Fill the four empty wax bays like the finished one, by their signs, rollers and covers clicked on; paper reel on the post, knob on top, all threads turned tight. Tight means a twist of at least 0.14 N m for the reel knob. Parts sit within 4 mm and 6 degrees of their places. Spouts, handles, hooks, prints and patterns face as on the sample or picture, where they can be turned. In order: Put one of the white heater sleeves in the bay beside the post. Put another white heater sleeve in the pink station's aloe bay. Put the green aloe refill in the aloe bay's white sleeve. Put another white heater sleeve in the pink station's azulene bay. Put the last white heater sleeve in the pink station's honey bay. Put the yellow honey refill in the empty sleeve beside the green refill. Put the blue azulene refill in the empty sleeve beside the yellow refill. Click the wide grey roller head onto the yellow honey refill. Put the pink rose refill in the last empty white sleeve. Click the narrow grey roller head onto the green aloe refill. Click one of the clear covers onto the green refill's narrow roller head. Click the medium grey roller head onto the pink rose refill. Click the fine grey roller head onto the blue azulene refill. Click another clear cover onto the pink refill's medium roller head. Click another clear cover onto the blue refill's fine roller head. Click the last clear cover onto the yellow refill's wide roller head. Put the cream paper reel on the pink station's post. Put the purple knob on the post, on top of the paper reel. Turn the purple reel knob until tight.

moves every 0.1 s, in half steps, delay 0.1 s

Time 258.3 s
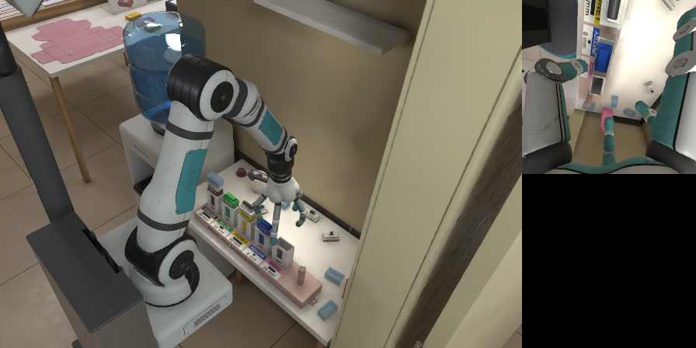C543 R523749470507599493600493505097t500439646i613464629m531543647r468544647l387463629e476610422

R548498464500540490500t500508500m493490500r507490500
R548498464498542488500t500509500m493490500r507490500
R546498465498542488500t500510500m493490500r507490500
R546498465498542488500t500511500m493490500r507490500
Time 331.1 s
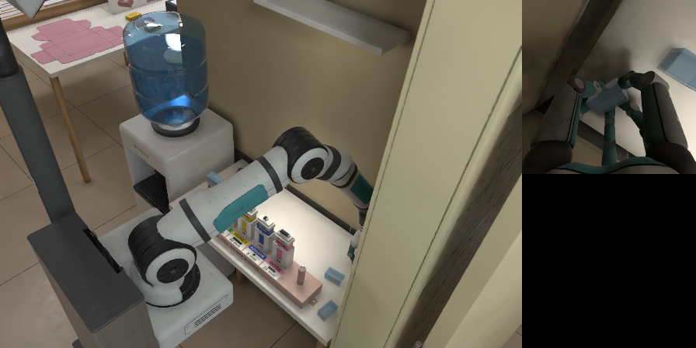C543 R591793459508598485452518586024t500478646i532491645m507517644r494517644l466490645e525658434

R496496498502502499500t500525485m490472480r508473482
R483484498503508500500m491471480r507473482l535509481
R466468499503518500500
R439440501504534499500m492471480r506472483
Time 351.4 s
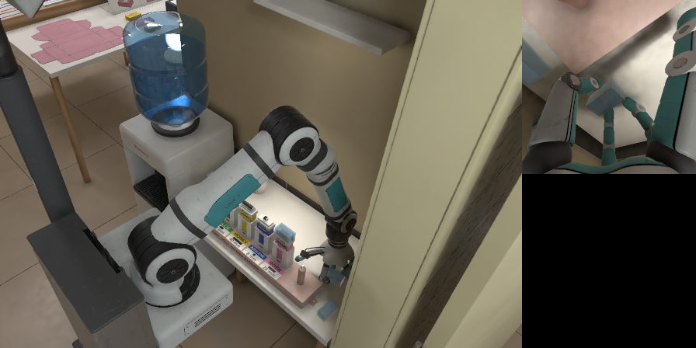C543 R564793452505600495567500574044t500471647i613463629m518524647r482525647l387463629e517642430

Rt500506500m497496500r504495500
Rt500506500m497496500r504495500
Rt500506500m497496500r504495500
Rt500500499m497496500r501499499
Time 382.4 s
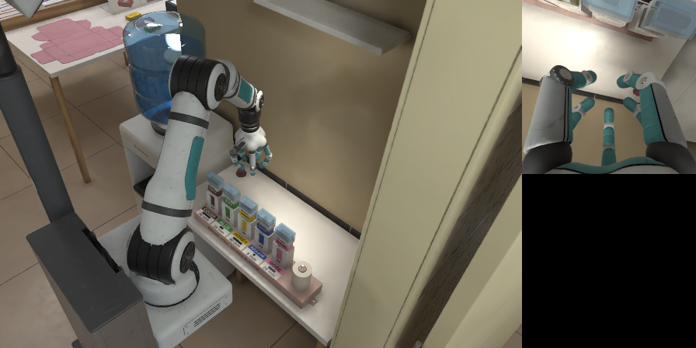C543 R498747531504600502487498599054t500458647i531490647m519526647r481526647l469490647e471625450

R474598601500474497500t500503500i497501499m498497499r502497499l503501499
R475598598503476497500t500504498i492502497m495493497r505493497l508503497
R477588591503476497500t500502500i499500500m500500499r500500499l501500500
R479576585502478499500t500502499i498500499m499499499r501499499l502500499
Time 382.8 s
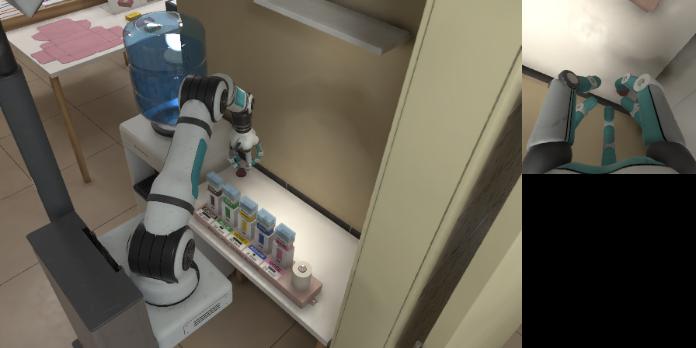C543 R491771557505600502465500594040t500468646i525492646m515521646r485521646l475492646e470655473

R484562565502484499500t500506498i494502497m496495497r504495497l506502497
R490550544502488499500t500499501i502499501m501502501r498502501l498499501
R497532521t500502501
R499514506503498500500t500501500i499500500m500499500r500499500l501500500
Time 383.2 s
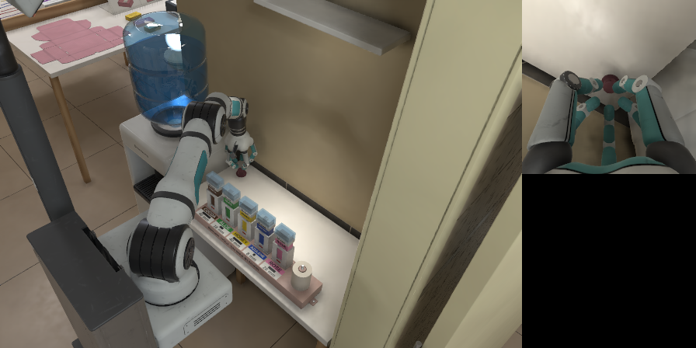C543 R488783570506600502455501589034t500471645i522493644m513519644r487519644l478493644e468673479

R502502499t500501501i503499501m502502501r498502501l497499501
hold
Rt500500501
hold
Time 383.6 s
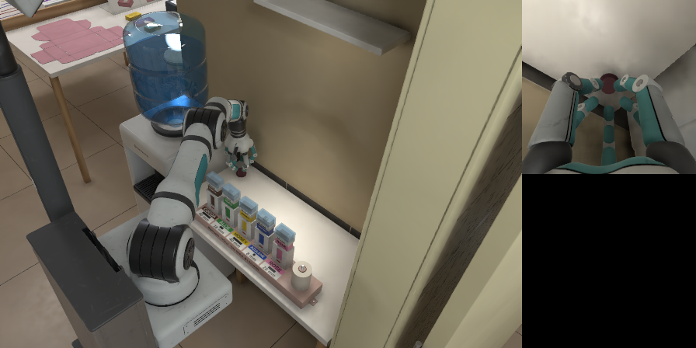C543 R488785571506600503454500589040t500471647i526491647m516522646r484522646l474491647e469675479

hold
R499504496
R499512496
R500520497
R500524497
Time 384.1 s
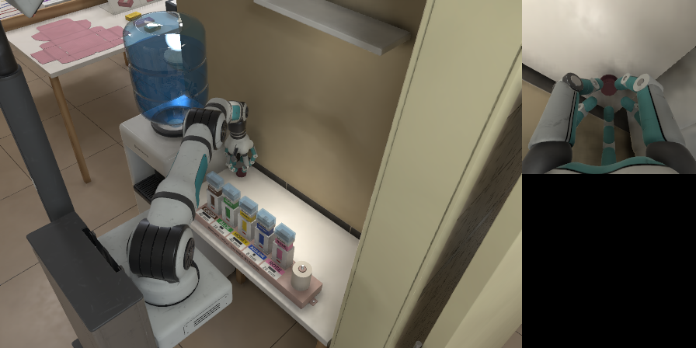C543 R488787571506600503454500589041t500471647i527491647m517523647r483523646l473491647e469676479

R502524496
R500518497t500503500i498501500m499499500r501499500l502501500
R499514496t500506500i495502500m497496500r503496500l505502500
R500506497
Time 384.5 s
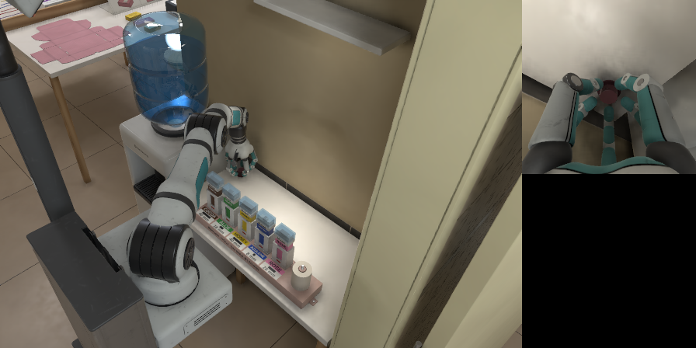C543 R488792571506600503454500589040t500472647i527491647m517523647r483523647l473491647e469681480

Rt500506500i494502500m497496500r503496500l505502500
Rt500506500i494502500m497496500r503496500l506502500
R499498496t500506500i494502500m497496500r503496500l506502500
Rt500502500i498501500m497496500r501500500l503501500
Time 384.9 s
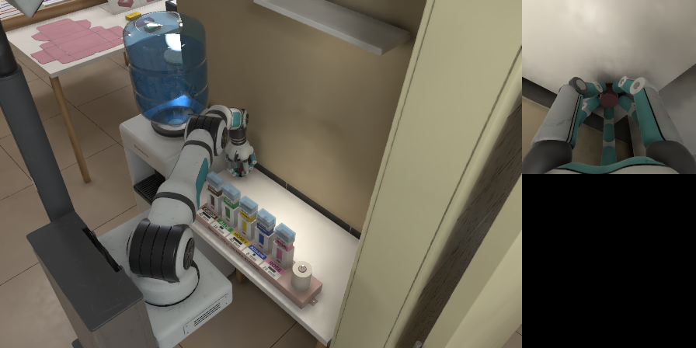C543 R488793571506600503454500589029t500479647i521493647m513518647r486519647l479493647e469682480

Rt500505497i493502496m497495497r504495497l506502496
Rt500511494i485505491m492488492r509488492l515504491
Rt500516491i477507486m487482487r514481487l522507486
Rt500517490i475508484m487481486r514481486l523507486
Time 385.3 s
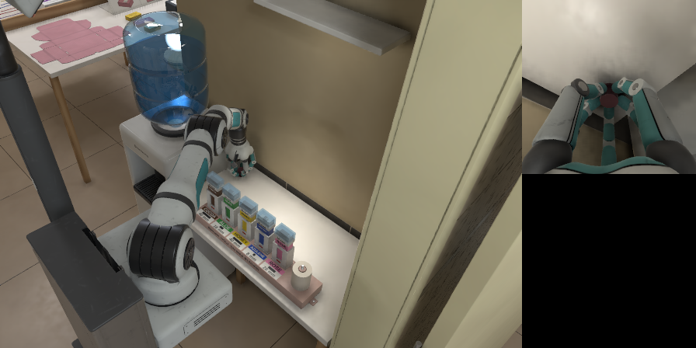C543 R488793571506600503454500589025t500481647i520493648m512517647r488517646l481494646e469682480

R501496494r513482487l521507487
R506484482t500516491r512482488
R515468465l521506488
R523448443
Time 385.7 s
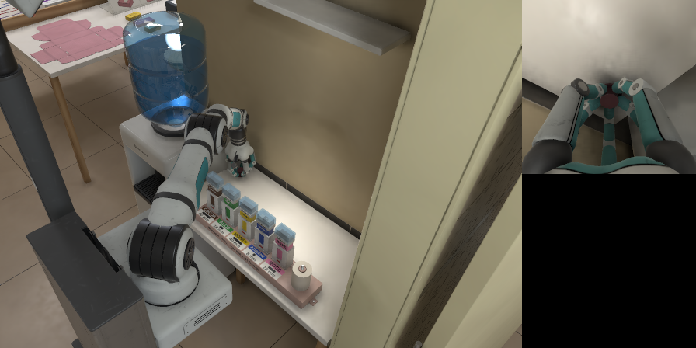C543 R489793569506600503454500589024t500482646i520494648m512517646r488517646l481494646e469679480

R527436426
R530428416
R535420407
R539410396
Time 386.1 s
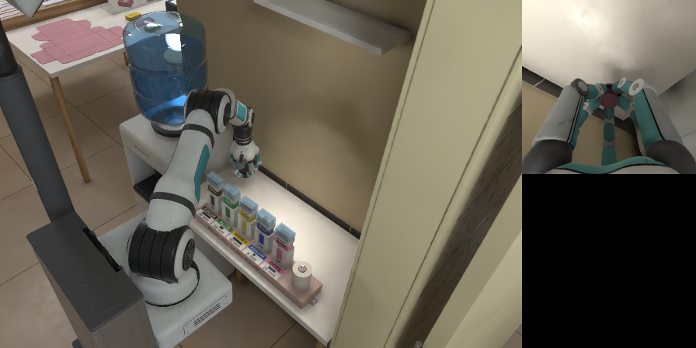C543 R494780555506600504454499589024t500482646i520494648m512517646r488517646l481494646e472655472

R544402386
R546398379
R546400377i474507483m489481487
R546406377
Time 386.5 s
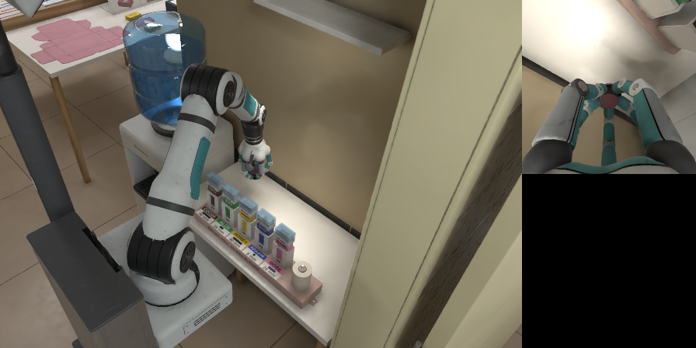C543 R505757527506600504454499589024t500482646i520494648m512517646r488517646l481494646e474625449

R548428375
R549452377497500503500
R548476378
R548492378
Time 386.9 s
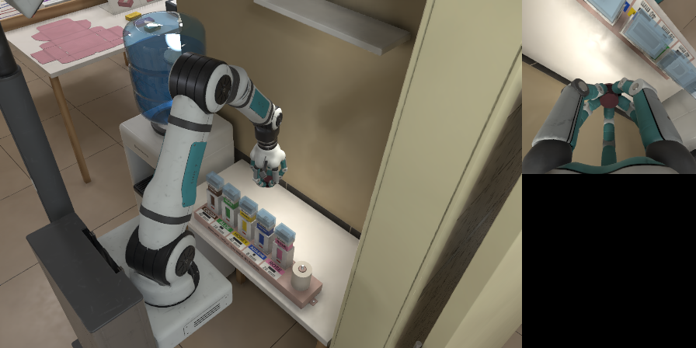C543 R514744503505600504454499589024t500482646i520494648m512516646r488517646l481494646e474614433

R549498377
R549498377497502500500
R548498375
R546498377498500501500
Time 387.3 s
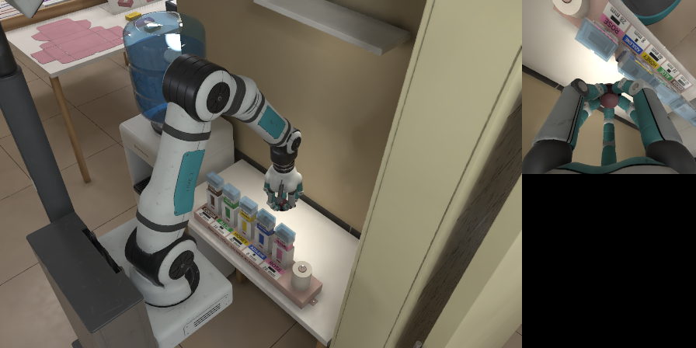C543 R524743476504600503454499589023t500482646i520494648m512516646r488517646l481494646e475608419

R546506379i473507483r512483489l520506489
R546516382496500501500
R538538404
R528562433
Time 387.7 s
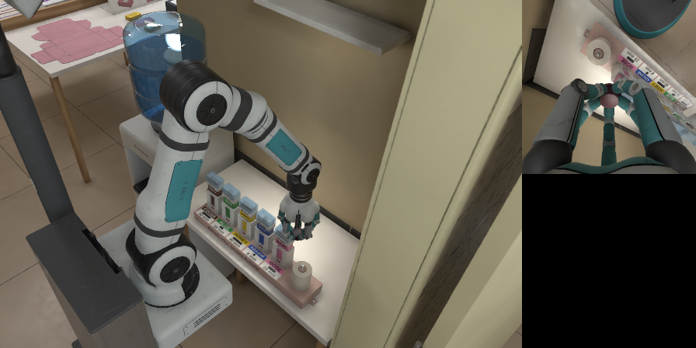C543 R534745450503600503454499589024t500482646i520494648m512516646r488517646l481494646e476606409

R516566463
R507558486500500500500
R500538497
R499516498t501516491i473507482
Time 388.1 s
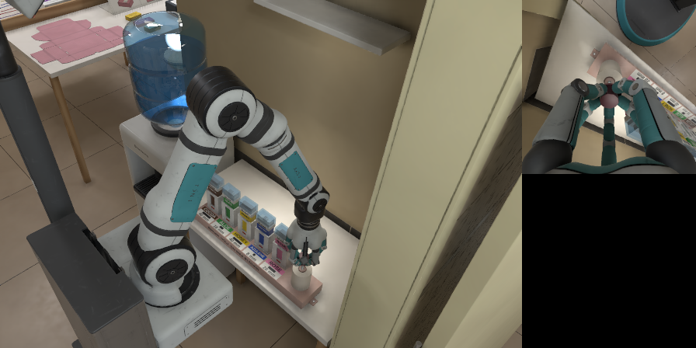C543 R537759441502600502454499589024t500482646i520494648m512516646r488517646l481494646e488611412

hold
R500500497
R500500497
hold
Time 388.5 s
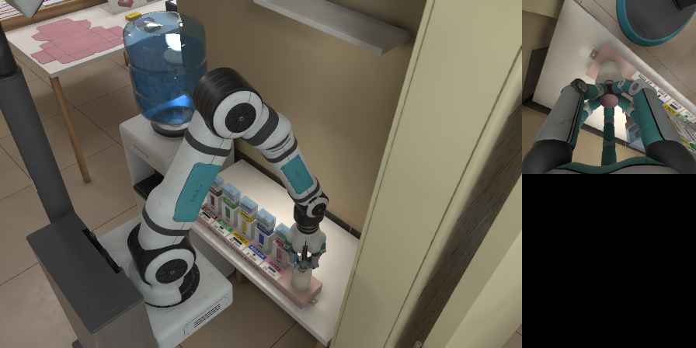C543 R537760441503600502454499589024t500482646i520494648m512516646r488517646l481494646e488612413

R499498498
hold
Rt501516491i472507481m489481487
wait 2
R499500498
R499502498
R500506497499500498500
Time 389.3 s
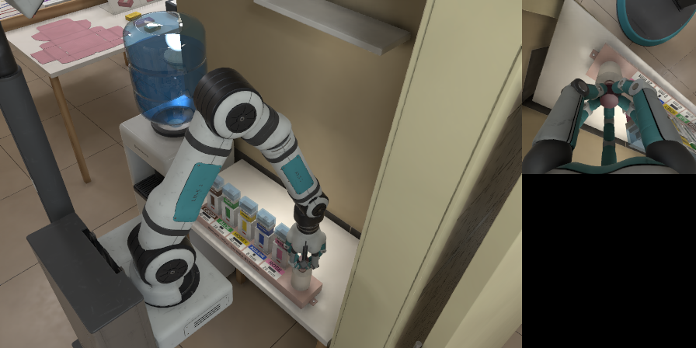C543 R537761441503600502454500589024t500482646i520494648m512516646r488517646l481494646e489612413

R500508497t501516491l519505490
R499512498
R499514498
R499514498
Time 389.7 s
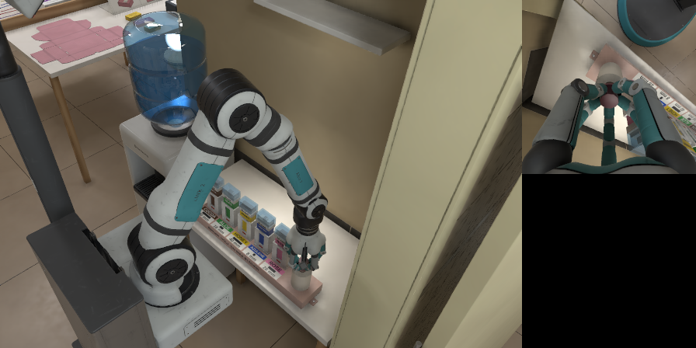C543 R537763441504600501454500589023t500482646i520494648m512516646r488517646l481494646e490613414

R499512498
R500508497t501516491m490481488r511484490
hold
hold
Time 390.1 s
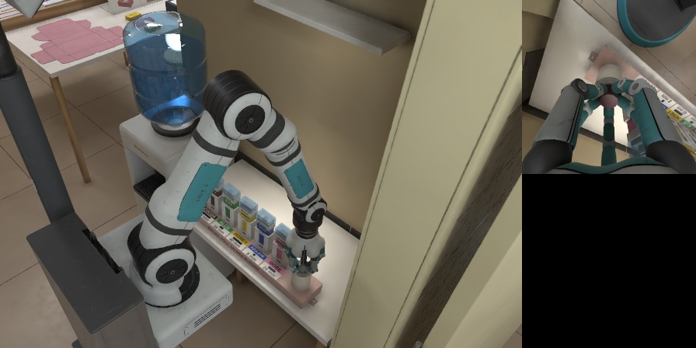C543 R537765440503600501454500589024t500482646i520493647m512516646r487517646l481494647e492614415

R500500500502524499500
R499500498502550499500
R499500498502570499500
R499500498502586499500
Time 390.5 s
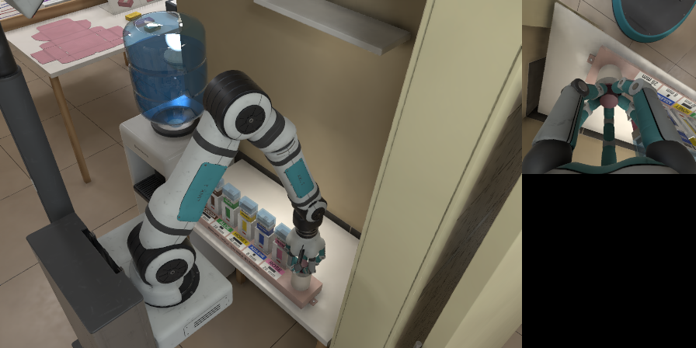C543 R537765440503600500471501596024t500482646i520493647m512516646r488517646l481494647e492614415

R499500498502592499500
R499500498502592499500
R499500498502594499500
R499500498499598498500t501516491r511483489l521504489
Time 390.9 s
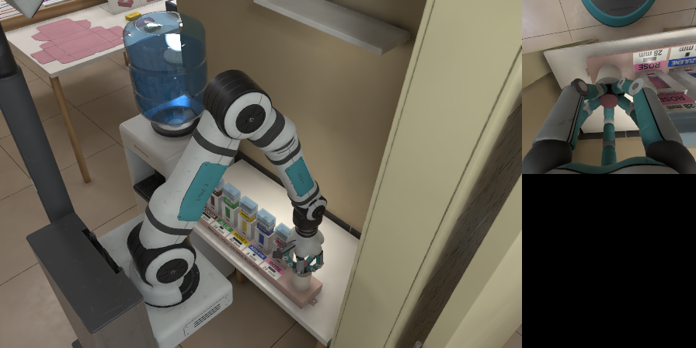C543 R537766441503600499538500593024t500482646i520493647m512516646r488517646l481494647e492614416

R499500498499600498500
R499500498500600497500
R499500498500602497500
R499500498500604500500
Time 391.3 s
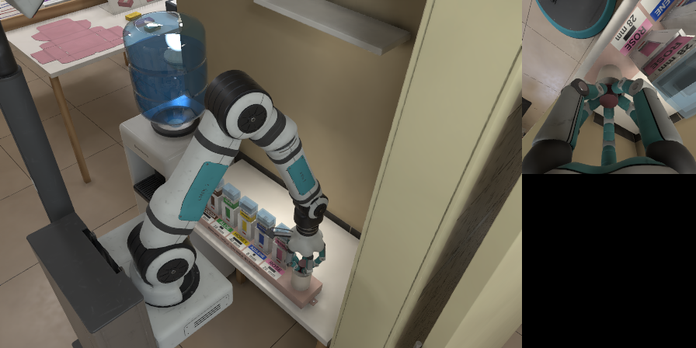C543 R537766441501600497591500542024t500482647i520493647m512516646r487517646l481494647e493615417

R497500497500606500500
R497500497499608498500
R497500497497608500500
R497500497498608501500
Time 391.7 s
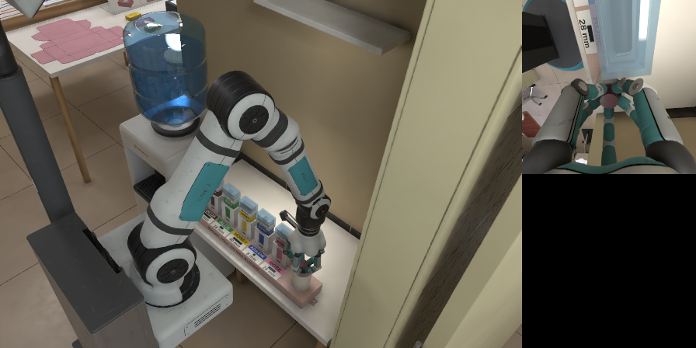C543 R537766441498600498589500454024t500482646i520493647m512516646r488517646l481494647e494615417

R497500497500608500500
R497500497498606501500
R499500498498606501500
R499500498498608501500t501516490i471508480m489482488l520503488
